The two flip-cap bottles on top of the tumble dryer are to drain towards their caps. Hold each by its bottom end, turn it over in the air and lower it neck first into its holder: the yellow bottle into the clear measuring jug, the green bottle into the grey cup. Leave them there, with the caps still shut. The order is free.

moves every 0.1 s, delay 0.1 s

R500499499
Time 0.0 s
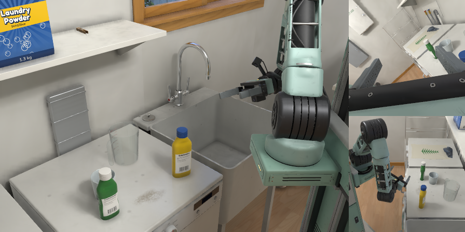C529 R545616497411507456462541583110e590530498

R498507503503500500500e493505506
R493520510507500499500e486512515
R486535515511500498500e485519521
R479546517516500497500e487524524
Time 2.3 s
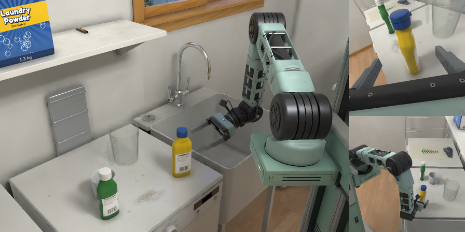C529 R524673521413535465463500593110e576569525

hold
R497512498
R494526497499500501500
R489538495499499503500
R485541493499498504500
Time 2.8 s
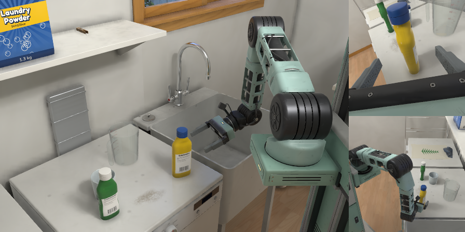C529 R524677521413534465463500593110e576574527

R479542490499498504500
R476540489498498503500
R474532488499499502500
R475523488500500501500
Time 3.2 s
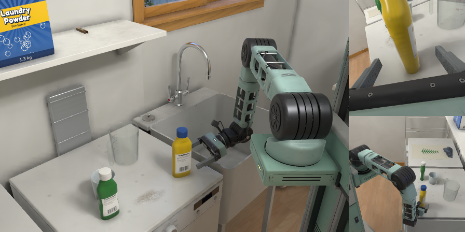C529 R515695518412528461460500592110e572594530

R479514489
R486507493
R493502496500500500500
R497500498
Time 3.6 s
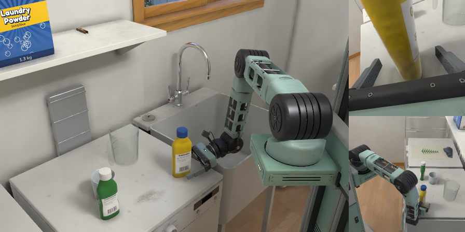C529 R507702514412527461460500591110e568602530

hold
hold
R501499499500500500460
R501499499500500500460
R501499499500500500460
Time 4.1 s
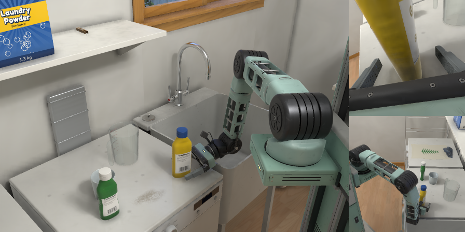C529 R506703514412527461459500591110e568602530

hold
R500499499500500500460
R500499499500500500460
R500499499500500500460
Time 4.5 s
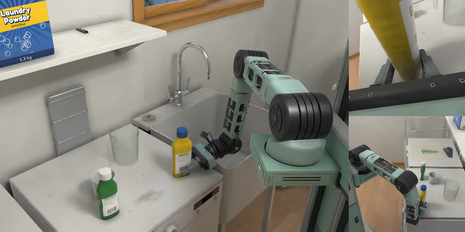C529 R506703514412527461459500591043e568602530

R501499499500500500490
R501499499500500500490
R501499499500500500490
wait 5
R500487499
R500474499
R500462500
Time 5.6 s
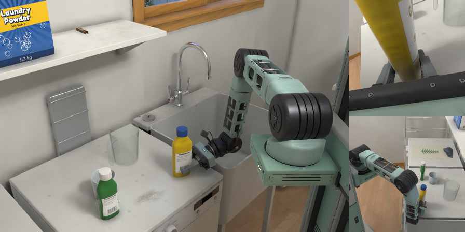C529 R506701514412527461459501591043e568601530

R501460499
R501471499
hold
hold
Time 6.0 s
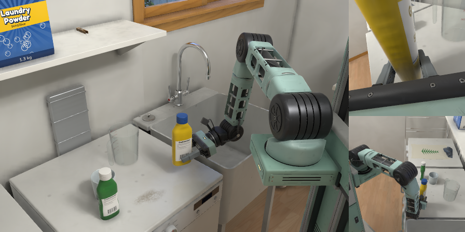C529 R506687514412528461460500591043e568587529

hold
hold
R497491501493504499500e497496499
R492483502485509498500
R484475504477513496500
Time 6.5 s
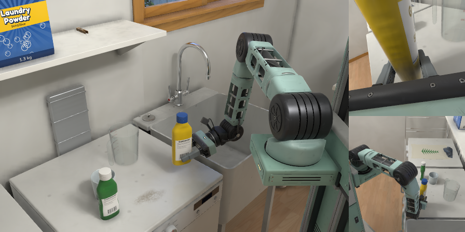C529 R506687514412527462461504592043e568587529

R477471506472515496500
R471468507469515497500
R469467508469515499500
R468467508469514500500
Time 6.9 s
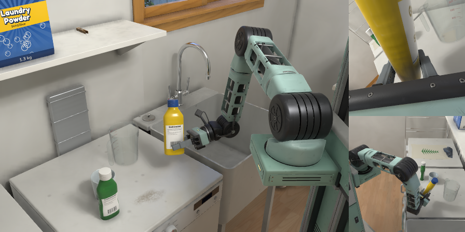C529 R497676517406519471480540590043e567581527

R468467509469514501500
R468468510468513502500
R469468510468512503500
R470468510468511504500
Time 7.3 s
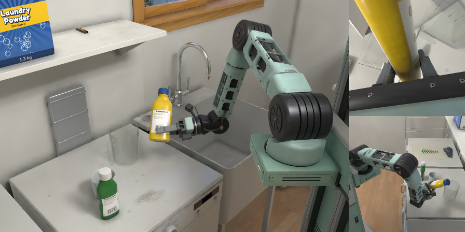C529 R484664521402509483496576565043e565577526

R471468510467511505500
R472469511467510506500
R473469511467509507500
R475469511467509507500
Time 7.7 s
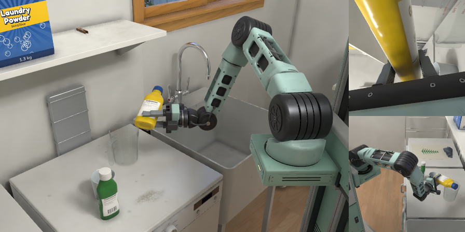C529 R473653525400499495498595530043e564575526

R477471510467508508500
R478471510467507509500
R479472511466507510500
R481472511467506510500
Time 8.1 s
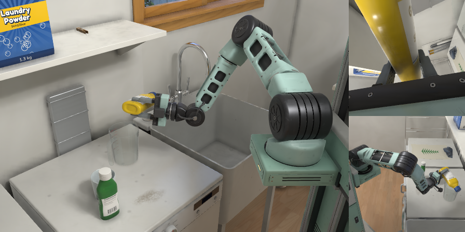C529 R462642529401490509489598484043e565575526

R484473510467505511500
R486475510467505512500
R489477510468505513500e504510503
R492479509468504515500e503512503
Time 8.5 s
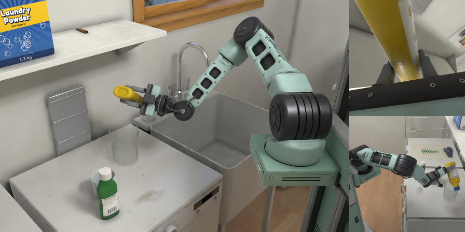C529 R454630535405483526470572438043e567577527

R494480509468503517500e505516504
R497485508469503518500e509525506
R499488508471503519500e508531506
R502496506478502516500e507530505
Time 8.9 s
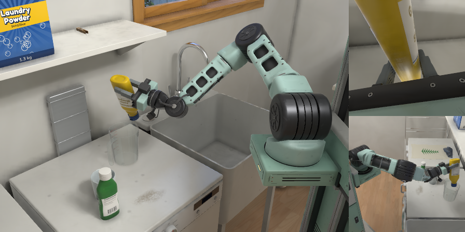C529 R451623539411477539455529416043e569584528

R502502503485501512500e502525503
R503503501492500506500
hold
R501498498
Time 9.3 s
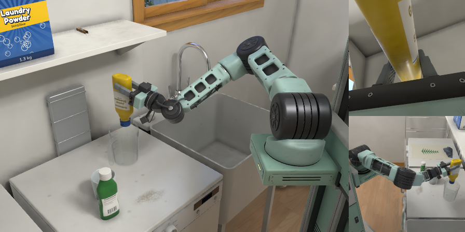C529 R451624541416473547451501413043e571594530

hold
hold
R501498499
R501500499
R501510499
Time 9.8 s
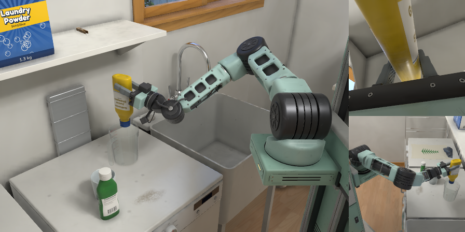C529 R451624541416473547451500413043e571594530

R501524499
R501536499
R501541499
R501544499
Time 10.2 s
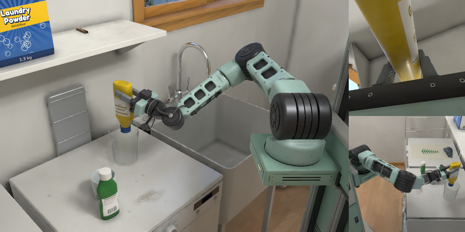C529 R451630541416473547451500413043e570601530

R501545499e490534496
R501545499e489531495
R501543498
R501538499
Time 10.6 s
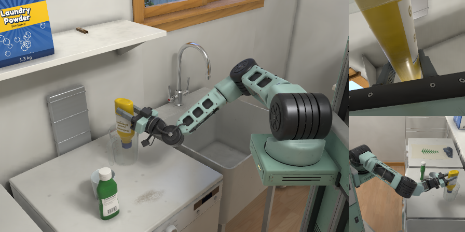C529 R451651541416473547451500413043e566614528

R501529499
R501519499
R501509499
R501503500
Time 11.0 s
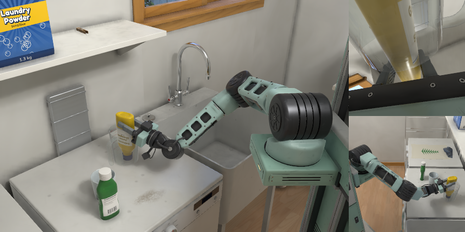C529 R451663541416473547451500413043e564624526

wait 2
R501500499501500500540
R501500499501500500540
R501500499501500500540
R501500499500500500540
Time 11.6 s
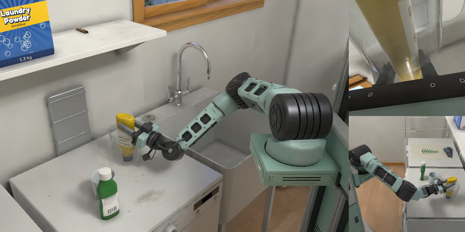C529 R451665541416473547451500413043e564625526

R501500499500500500540
R501499499501500500537
hold
hold
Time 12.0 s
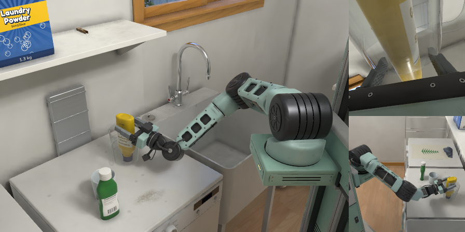C529 R451665541416473547451500413083e564625526

R500498499
hold
hold
hold
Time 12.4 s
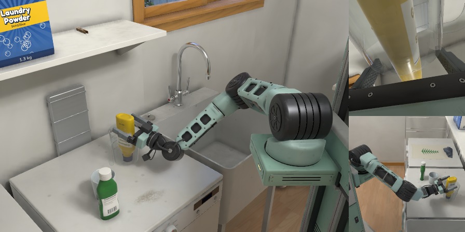C529 R451665541416473547451501413110e563625526

R518497489
R533495478501499500500e524493505
R538488461505496500500e525487506
R529481446511492500500
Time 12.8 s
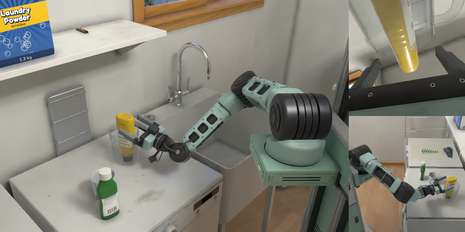C529 R458665537416473546452501412110e568624527

R513477431518487500500
R497477423524483502500
R488478418527481503500e469487499
R488481418527480505500e463487497
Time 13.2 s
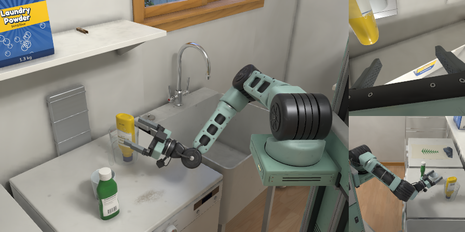C529 R463656508409464521469525408110e569618528

R491484418528479507500e460486495
R494487418529478509500
R499489419528477512500
R505492421528476514500
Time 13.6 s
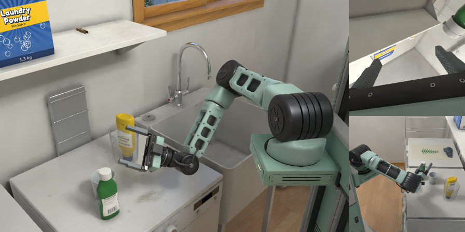C529 R460650477413455480489557418110e555613526

R514495424527475516500
R522497428527474518500
R531500433525473521500
R538503440523472524500
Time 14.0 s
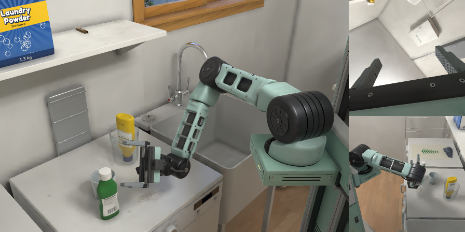C529 R464649451434453442497579439110e539608522

R546507449520471526500
R552509459518470527500
R558512470515469528500
R561515479512469528500
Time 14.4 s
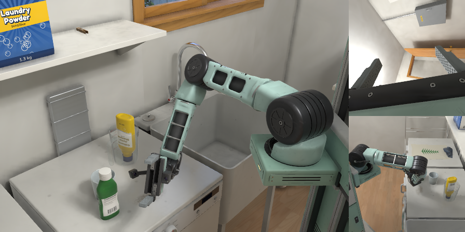C529 R484651429485460410485591462110e526603515

R563518490508467528500
R563520499505466528500
R562522509502465528500e480497484
R560523517500465527500e483498485
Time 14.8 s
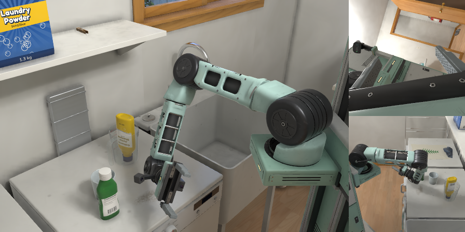C529 R509659427538473411467586460110e517600508

R556525525497464525500
R550526531495463524500
R544526537493462522500e482500482
R537527541491461520500e482503481
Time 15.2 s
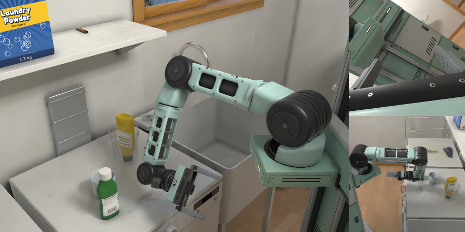C529 R530669437581490442465571439110e511600502

R528527543489460517500e481504480
R519527545488458515500e480504477
R509526546487457513500
R500526544486457510500
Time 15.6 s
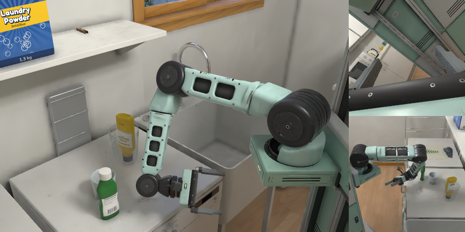C529 R540679455600505492491554416110e504601495

R489524540487457507500
R479523536487456505500
R468520529487456502500e481509466
R460519523488455500500e482509464
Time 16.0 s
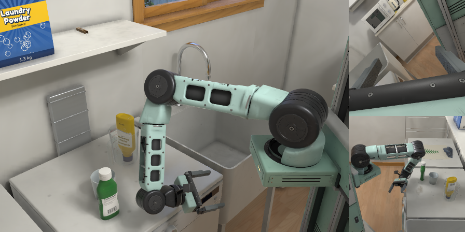C529 R537688469590515540531541414110e495603483

R452517515490455498500e478502451
R447514508491456497500e477497441
R441511499493457495500e481497442
R437508491495457494500e486498447
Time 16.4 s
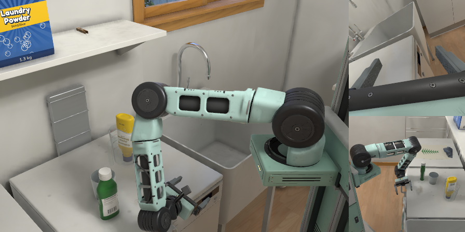C529 R516695477548523585581526447110e487604465

R435505482497457493500e490501450
R435503474498458492500e493499452
R436501467500458492500e495498450
R437499460501459492500e497494451
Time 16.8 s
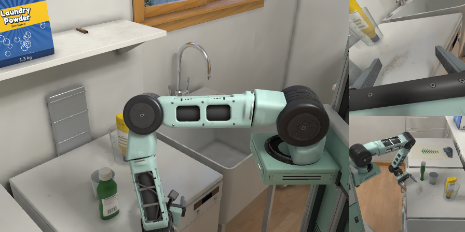C529 R490697470497524597599515499110e483604445

R440497454503460492500
R443494450505462493500
R457494456505469495500e502494464
R469495465504476497500
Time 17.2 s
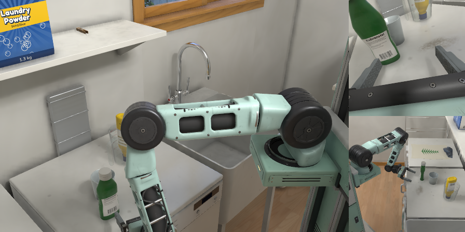C529 R467696452451523584587503550110e483601426

R484497480502486498500
R494498491
hold
R501499499
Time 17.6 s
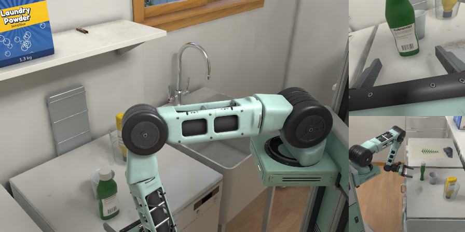C529 R461695446438522576577500563110e484600419

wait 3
R501500501
hold
R501499501
hold
